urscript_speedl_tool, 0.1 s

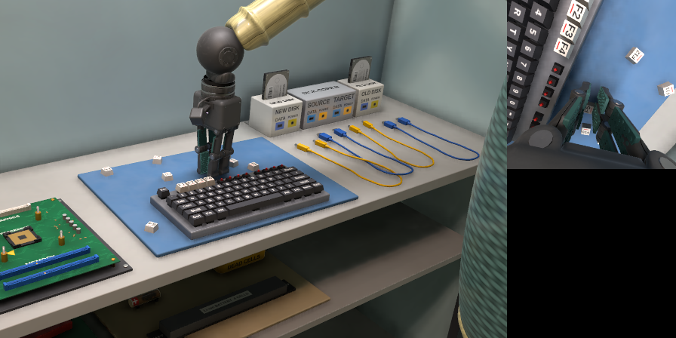R -31 586 1236, 0 100 0, -73 0 69, 15. Base. Camera 616, 4 43 90, 100 -8 0

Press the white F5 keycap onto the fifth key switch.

speedl(in_tool([0.001, 0.000, -0.015, 0.00, 0.00, 0.13]), a=5)
rq_move(237)
set_base([0.000, 0.000, 0.00])
